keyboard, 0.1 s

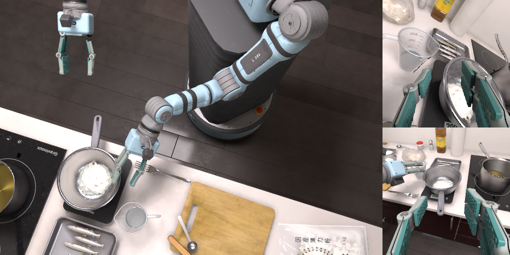R -315 914 395, -6 50 -87, -100 0 7, 60. L -195 1048 107, -46 46 -76, -83 -52 19, 48. Camera 1189, 0 97 24, 100 0 0

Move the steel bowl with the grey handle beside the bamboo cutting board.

L> a5 f7 s2
